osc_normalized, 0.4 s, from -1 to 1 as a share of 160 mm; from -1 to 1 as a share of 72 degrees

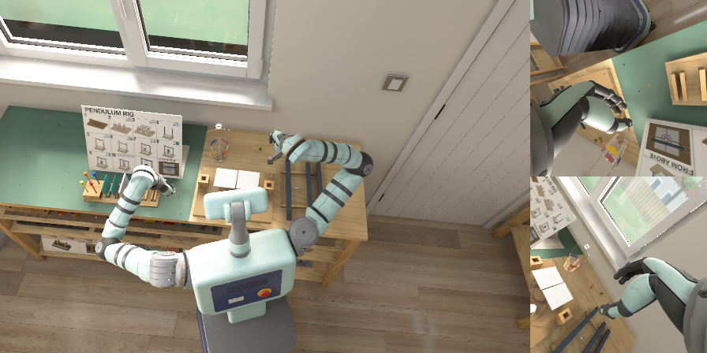R 382 -200 431, 16 0 -99, 99 0 16, 50, tips 13 8 105, 20 70 105, 5 71 106. L 515 197 125, 74 -19 -65, 63 53 56, 17, tips 13 -25 105, 20 -54 105, 5 -54 105. Base. Camera -348 122 1486, 50 -20 -84, -27 -96 7

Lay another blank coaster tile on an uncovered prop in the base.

[0.000, 0.000, 0.000, 0.000, 0.000, 0.000, -0.24, 0.000, 0.000, 0.000, 0.000, 0.000, 0.000, 0.000, 0.000, 0.000, 0.024, 0.404, 0.075, -0.069, 0.145, 0.146, 0.57, 0.000, 0.000, 0.000, 0.000, 0.000, 0.000, 0.000, 0.000, 0.000, 0.000, 0.000, 0.000]
